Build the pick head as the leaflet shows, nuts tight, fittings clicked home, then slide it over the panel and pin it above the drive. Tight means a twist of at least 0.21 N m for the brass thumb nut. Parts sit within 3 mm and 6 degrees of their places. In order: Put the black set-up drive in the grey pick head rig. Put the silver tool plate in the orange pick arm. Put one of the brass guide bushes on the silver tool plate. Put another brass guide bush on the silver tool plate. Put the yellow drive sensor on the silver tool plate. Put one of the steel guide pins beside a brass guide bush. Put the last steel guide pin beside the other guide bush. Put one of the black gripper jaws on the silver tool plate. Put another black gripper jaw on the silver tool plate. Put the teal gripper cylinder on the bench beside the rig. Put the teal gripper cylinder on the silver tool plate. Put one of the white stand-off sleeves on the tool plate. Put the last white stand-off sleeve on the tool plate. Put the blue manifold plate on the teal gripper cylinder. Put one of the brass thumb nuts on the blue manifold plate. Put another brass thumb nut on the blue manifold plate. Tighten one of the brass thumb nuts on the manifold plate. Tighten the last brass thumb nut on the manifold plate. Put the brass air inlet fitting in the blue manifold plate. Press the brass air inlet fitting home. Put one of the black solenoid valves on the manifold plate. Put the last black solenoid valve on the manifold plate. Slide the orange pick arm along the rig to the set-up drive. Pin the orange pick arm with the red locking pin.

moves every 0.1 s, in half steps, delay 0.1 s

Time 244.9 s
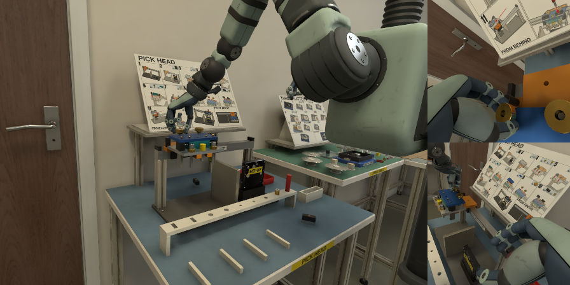C512 R578502476478582447409501541035t512515604i520563605m505564605r491534555e680470480 L477533434502600499595498469020t514477604i520444605m505445605r491466551e526427395

L497500495502606499500r500499498
L497500495502606499500r500499498
L497502495502608499500
L497502495502610499500
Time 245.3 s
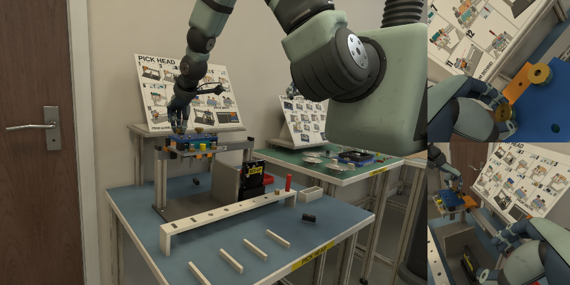C512 R578502476478582447409501541035t512515604i520563605m505564605r491534555e681470479 L478533435501600499539498408019t513476604i520443605m505444605r491465548e507430374

L497502495502610499500i499509497m500507497r500499499
L497500495502612499500
L497500495500612500500
L497500495500612500500
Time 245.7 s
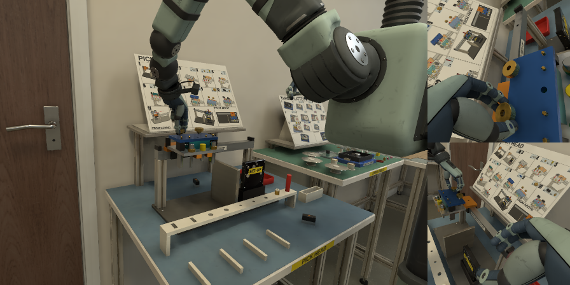C512 R578502476478582447409501541035t512515604i520563605m505564605r491534555e681470479 L477533435501600500471500404019t513476604i520443605m505444605r491464547e499436373

L499500494499610498500
L499500494499610498500
L499500494500612500500
L499500494500612500500
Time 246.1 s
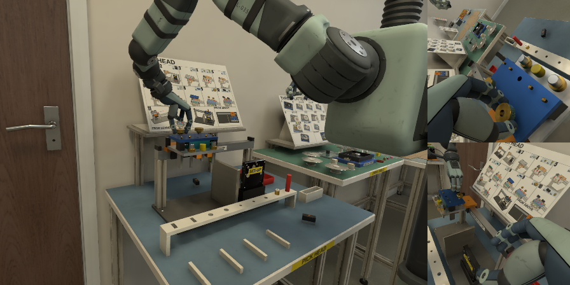C512 R578502476478582447409501541035t512515604i520563605m505564605r491534555e681470479 L477533435501600500407501463019t512476604i520443605m505444605r491464547e491451385

L499500494500610500500
L499498494500610500500
L499498494498610501500
L500498496498608501500
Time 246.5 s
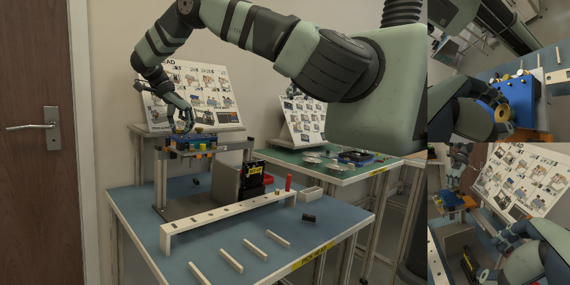C512 R578502476478582447409501541035t512515604i520563605m505564605r491534555e681470479 L477533435502600500409501541019t510476604i520443605m505443605r491464547e492461398

L500498496500592500500t504485496m500509497e536512558
L499498494500570500500
L500498493500540500500e527496531
hold
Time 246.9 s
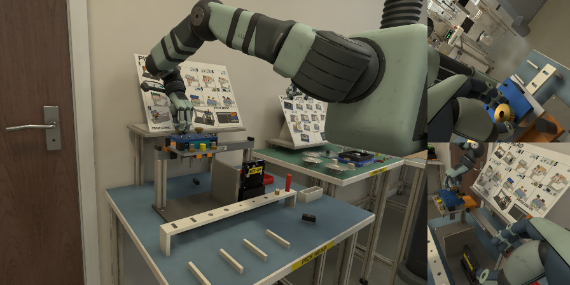C512 R578502476478582447409501541035t512515604i520563605m505564605r491534555e681470479 L477533435502600500445501584020t511476604i520444605m505444605r491464547e497462406

hold
hold
L500500496500500500500
hold
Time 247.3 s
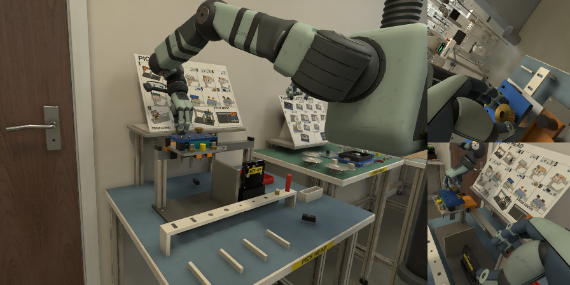C512 R578502476478582447409501541035t512515604i520563605m505564605r491534555e681470479 L477533435502600500451501587020t511477605i520444605m504444605r491464547e499461408

hold
hold
L500500496500500500500
hold
hold
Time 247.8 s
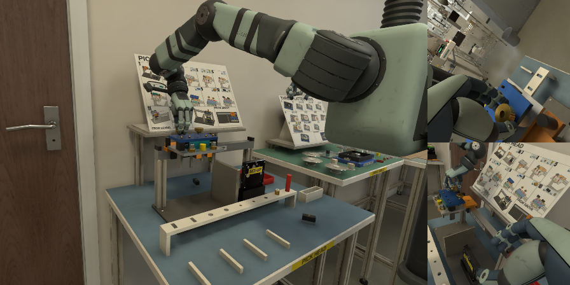C512 R578502476478582447409501541035t512515604i520563605m505564605r491534555e681470479 L478533435502600499453502588019t512477605i520444605m505444605r491464547e499461408

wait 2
L499498494500496500500t501491498i499505499m500504499
L499498494501492502500t500499500i500501500m500501500
L499498494499490503500t500501500i500499500m500499500
L499498494498486501500
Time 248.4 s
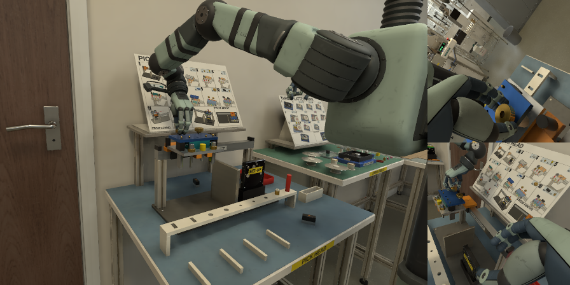C512 R578502476478582447409501541035t512515604i520563605m505564605r491534555e681470479 L477533435502600500450501587021t511477605i520444605m504444605r491464547e499461407

L499500494500474500500t501500500i500499500m500499500
L499500494500456500500t501500500i500498500m500499500
L500500496500428500500t501504500i500495500m500496500
L501500495500404500500t502507499i500494500m500493499r500501504
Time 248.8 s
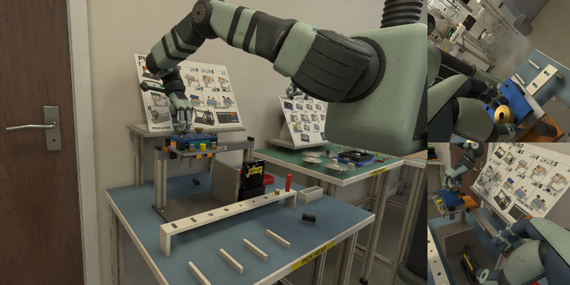C512 R578502476478582447409501541035t512515604i520563605m505564605r491534555e681470479 L477533434501600499435502576024t511480605i520442605m504442605r491464547e496460404

L501500495500392500500t501506499m501495499r500502505
L501500497501392502500t501503500i500498500m501498500r500502506
L502498499501392502500r500501504
L503498498500392500500t500499500r500500503
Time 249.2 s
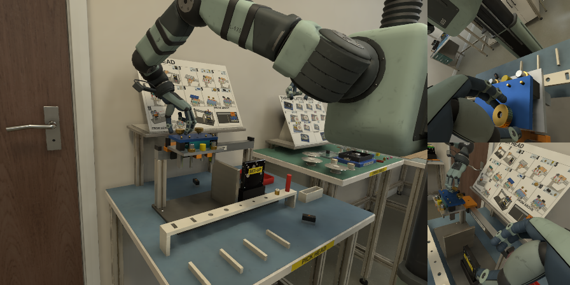C512 R578502476478582447409501541035t512515604i520563605m505564605r491534555e681470479 L477534434501600499400501503036t512486604i520437605m505436605r491466553e490453388

L503498498500392500500
L502498499500394500500t500499500
L502498499501394502500r500500501
L502500499501392502500
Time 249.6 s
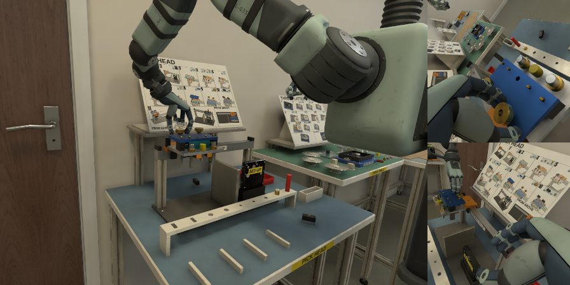C512 R578502476478582447409501541035t512515604i520563605m505564605r491534555e681470479 L477533434502600499421501439035t512485604i520437605m505437605r491466555e492445378

L502500499498392501500
L500498500498392501500e534460471
L500498500499392503500
L500498500499392503500
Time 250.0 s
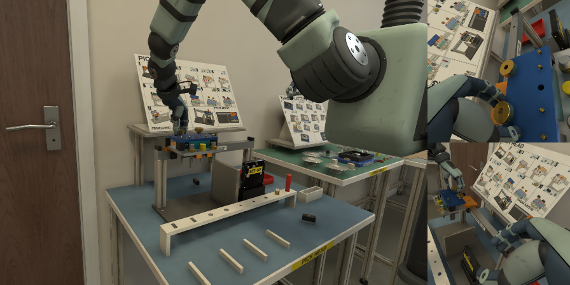C512 R578502476478582447409501541035t512515604i520563605m505564605r491534555e681470479 L477534434502600499487499401034t512484605i520437605m505437605r491466555e499435370

L500498500499392503500
L501496502501394502500
L501496502501396502500
L503498501500396500500
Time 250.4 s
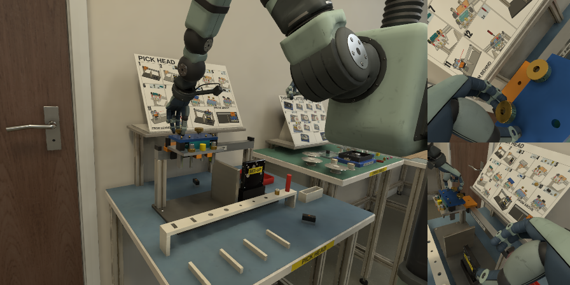C512 R578502476478582447409501541035t512515604i520563605m505564605r491534555e680470480 L477533434502600499567498426034t512484605i520437605m505437605r491466555e515427382

L502498499498392501500
L500498500498390501500
L500498500501390502500
L501500497500390500500
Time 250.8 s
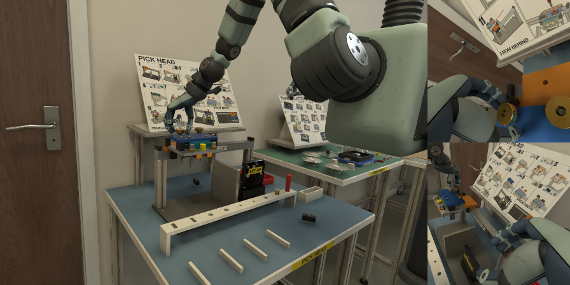C512 R578502476478582447409501541035t512515604i520563605m505564605r491534555e680470480 L477533434502600499599498483034t512484605i520437605m505437605r491466555e527428397

L500500496500390500500
L501500497500390500500
L502500499500408500500
L502500499499430498500
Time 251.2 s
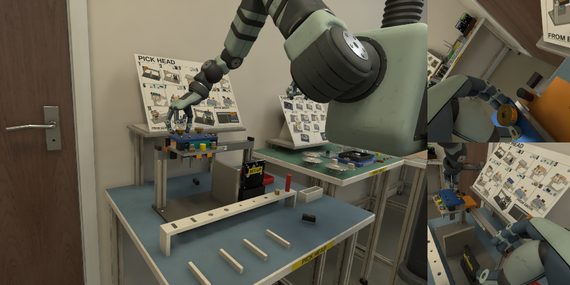C512 R578502476478582447409501541035t512515604i520563605m505564605r491534555e680470480 L477533434501600500581499558034t512484605i520437605m505437605r491466555e529436410

L501500495500452500500
L500500493498468501500
L499500494500482500500
hold
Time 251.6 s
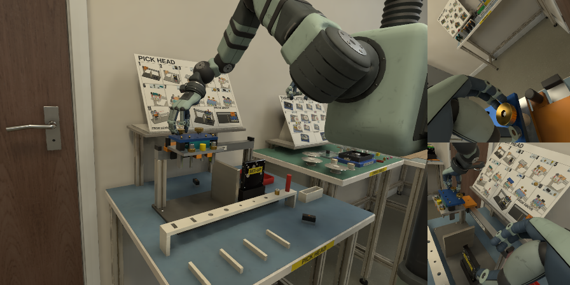C512 R578502476478582447409501541035t512515604i520563605m505564605r491534555e681470479 L477533434501600499553500585034t512484605i520437605m505437605r491466555e526442414

L499500498500500500500
hold
L501498497t500499500m500501500
Lt500495500i500504500m500504500
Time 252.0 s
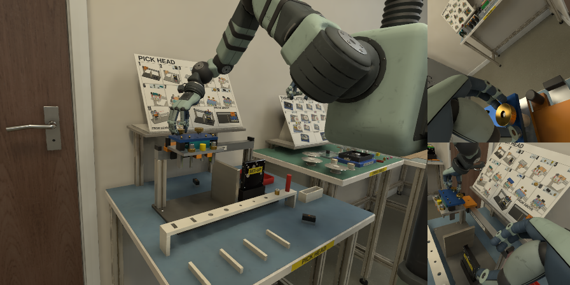C512 R578502476478582447409501541035t512515604i520563605m505564605r491534555e681470479 L477533434501600499550500586034t512484605i520437605m505437605r491466555e526443415

Lm500505500
Lt500495500m500505500
Lt500496500i500504500m500505500
Lt500496500m500504500
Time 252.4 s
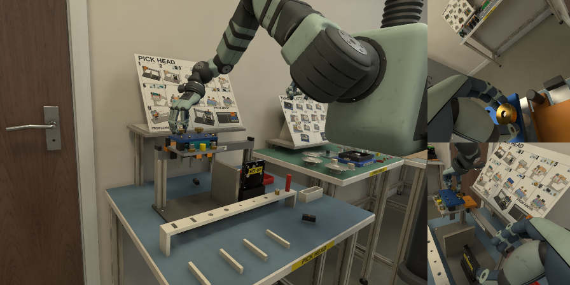C512 R578502476478582447409501541035t512515604i520563605m505564605r491534555e681470479 L477533434501600499550500586025t513480605i520441605m505442605r491466555e526443415

Lt500501500i500504500
Lt500498499i500499500m500501499
Lt501491498i500502500m500504499r500500499
Lt501484496i499505499m500506498r500500497
Lt502482495i499507498m500508497
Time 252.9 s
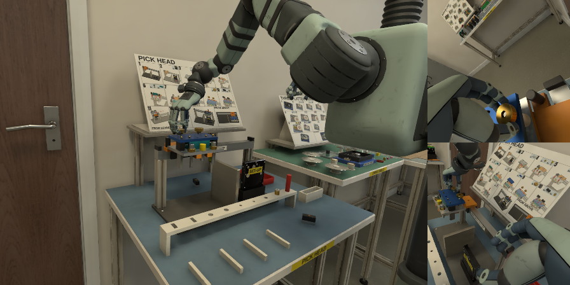C512 R578502476478582447409501541035t512515604i520563605m505564605r491534555e681470479 L477533434501600499550500586022t513478604i520443605m505444605r491466555e526443415

hold
Lt501485496r500500498
L500498496500516500500t501488497i499504499m499507498r500500498
L500498496500538500500r500500498
L498498497502570499500r500500498
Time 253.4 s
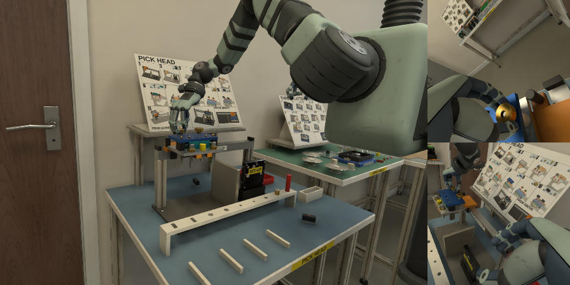C512 R578502476478582447409501541035t512515604i520563605m505564605r491534555e681470479 L477533435501600499557500582020t513477604i520444605m505445605r491466551e528441413

L498498497502596499500t499488497m500506498r500499498
L498498497502610499500
L498500497501614502500t499487496r500499498
L498500497503614501500t499485496i500505499m500507497r500499498
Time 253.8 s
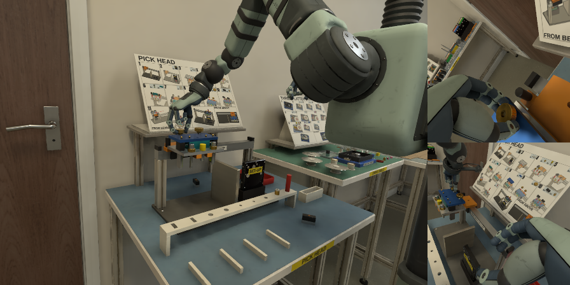C512 R578502476478582447409501541035t512515604i520563605m505564605r491534555e681470479 L477533434502600499596499528020t514477604i519444605m505445605r491465549e530431404

L498500497502614499500t499483495i500506499m500508497
L497500495502612499500r500499499e441478419
L497500495502608499500i499507498
L498502497502604499500
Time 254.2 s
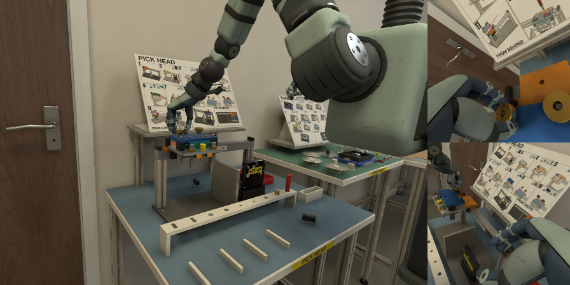C512 R578502476478582447409501541035t512515604i520563605m505564605r491534555e681470480 L478533434501600499586499450019t514477604i520444605m505445605r491464547e520426387

L498502497502604499500
L497502495502606499500
L498502497500610500500
L498502497499614498500
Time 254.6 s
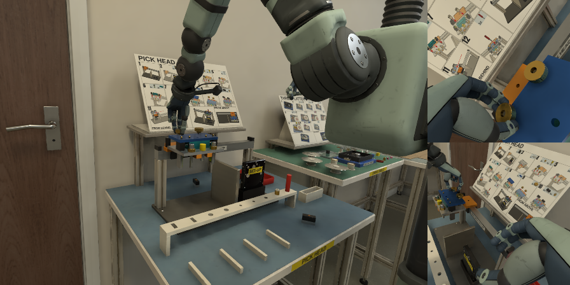C512 R578502476478582447409501541035t512515604i520563605m505564605r491534555e681470479 L477533435501600500538499408019t514477604i520444605m505445605r491464547e507429374

L498502497499616498500
L499502494502616499500
L499502494502616499500
L499500494499616498500t498484495
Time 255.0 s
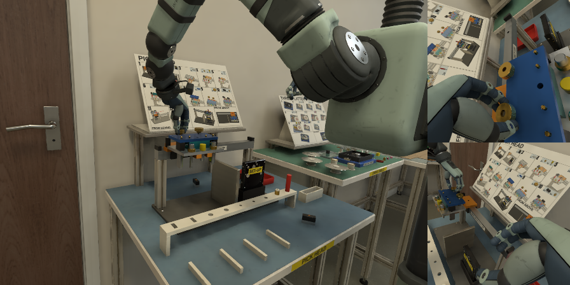C512 R578502476478582447409501541035t512515604i520563605m505564605r491534555e681470479 L477533435501600500459500409019t514477604i520444605m505444605r491464547e497438372

L499500494497614499500
L499500494497614499500
L499500494500614500500m500510496
L499500494500614500500
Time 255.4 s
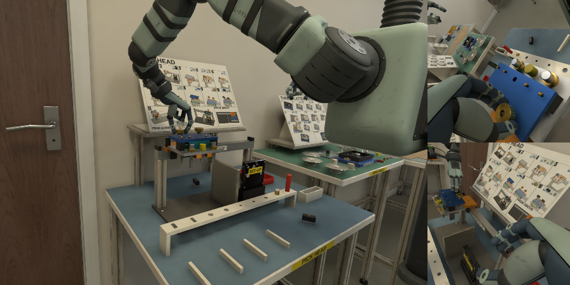C512 R578502476478582447409501541035t512515604i520563605m505564605r491534555e681470479 L477533435501600500405501468019t512476604i520444605m505443606r491464547e491450384

L499500494498614501500t500488497i499505499
L500500496498614501500t501486496i499506499
L500500496498614501500t502485496m500511496
L500500496500604500500t502487496i500504499m500510496
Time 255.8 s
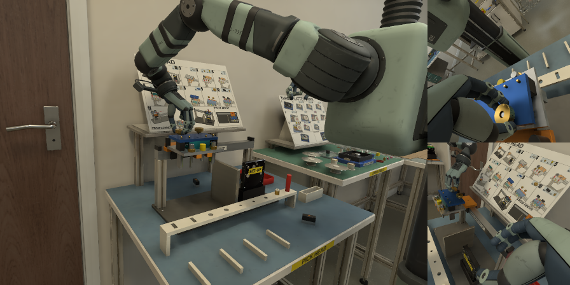C512 R578502476478582447409501541035t512515604i520563605m505564605r491534555e681470479 L477533435501600500418501557019t510476604i520445605m505443605r491464547e494460401

L500500496500582500500t502488497i500503499m500509497e541508555
L500500496498554501500t502486496i499504499
L499498494498524501500t502488497i499503499m500508497e519500521
L499500494500506500500t502486496i499504499m500509497
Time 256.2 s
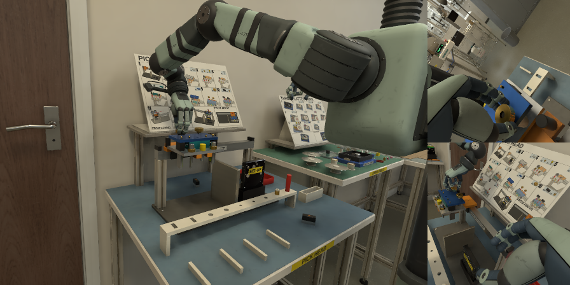C512 R578502476478582447409501541035t512515604i520563605m505564605r491534555e681470479 L477534435501600499458501591019t511477604i520445605m505444605r491464547e501461410

Lt502484495
Lt502483495i499505499m500510496
Lt501491498i500503499m500505498
L499500494500496500500t500499500i500501500m500501500
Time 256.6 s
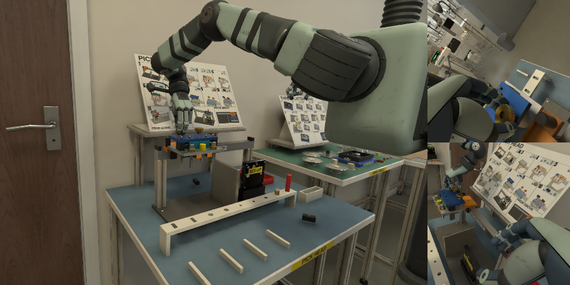C512 R578502476478582447409501541035t512515604i520563605m505564605r491534555e681470479 L477534435501600499459501591019t511477604i520445605m505444605r491464547e501461410

L499500494500492500500t500501500i500499500m500499500e501496497
L500500496500490500500e501494497
L500500496500482500500t501500500i500498500m500499500e495496491
L501500497500468500500t501501500i500498500m500499500
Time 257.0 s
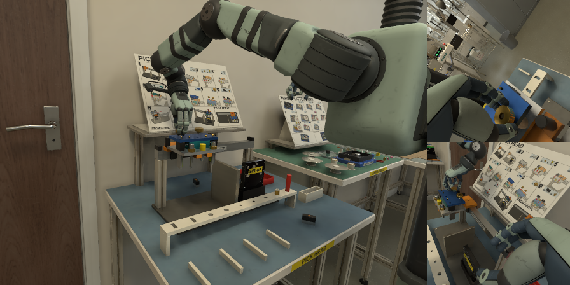C512 R578502476478582447409501541035t512515604i520563605m505564605r491534555e681470479 L477534434501600499452502588023t511479605i520444605m505442606r491464547e501459409

L501500495501444502500t500504500i500495500m500495500
L501498495501416502500t501507499i500494500m500493499r500501504
L500498496500396500500t501505500m500495500
L500500496500390500500t501502500m500498500r500501504
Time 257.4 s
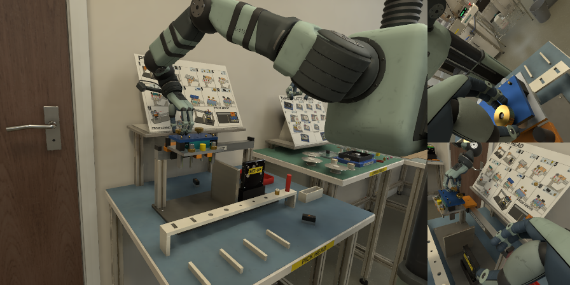C512 R578502476478582447409501541035t512515604i520563605m505564605r491534555e681470479 L477534434501600499413501550034t512485604i520438605m505436605r491465550e494457398

L501500497500390500500r500501504
L503498498500390500500r500501504
L503498498500390500500
L501498497501390502500r500501502
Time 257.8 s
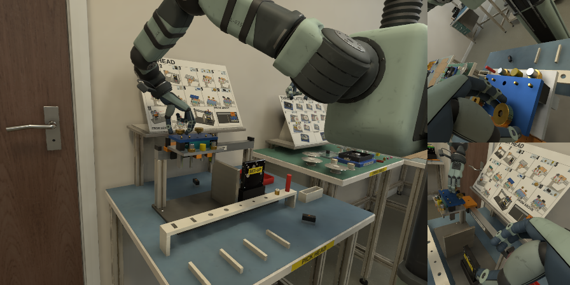C512 R578502476478582447409501541035t512515604i520563605m505564605r491534555e681470479 L477534434501600499404501472035t512485604i520437605m505436605r491466554e490450383

L501498497501390502500
L502500499498390501500
L502500499498390501500
L500498500501392502500e533456465
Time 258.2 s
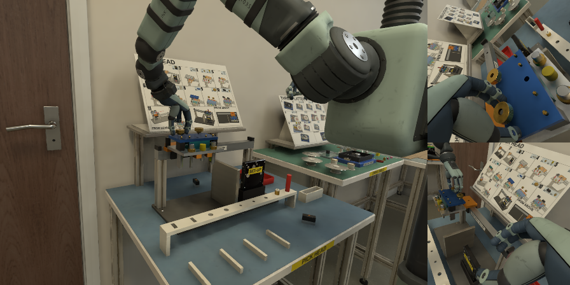C512 R578502476478582447409501541035t512515604i520563605m505564605r491534555e681470479 L477534434502600498445499417035t512485604i520437605m505436605r491466555e493443372

L500498500501390502500
L500498500499390503500
L503498501499390503500
L501496502499392503500
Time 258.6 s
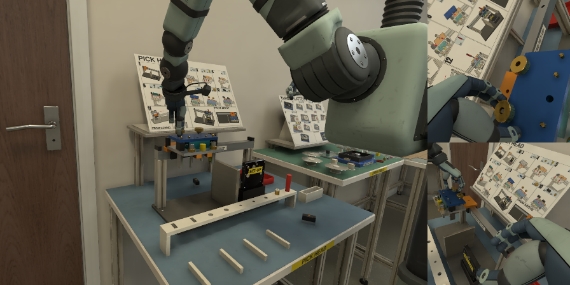C512 R578502476478582447409501541035t512515604i520563605m505564605r491534555e681470479 L477534434502600499521498402035t512485604i520437605m505436605r491466555e501434368

L501498502499394503500e557472571
L501498502501396502500e555486579
L500498500501398502500
L502498499500394500500
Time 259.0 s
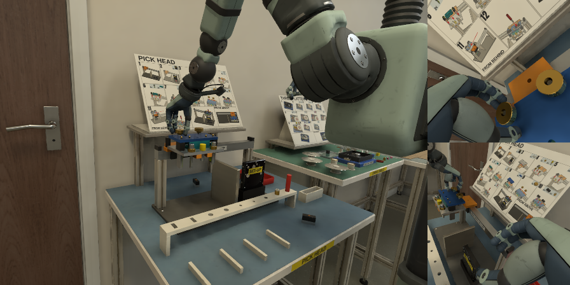C512 R578502476478582447409501541035t512515604i520563605m505564605r491534555e680470480 L477534434501600499587498450035t512485604i520437605m505436605r491466555e516428385

L502498499500390500500
L502498499500388500500
L502498499498386501500
L501500497498386501500
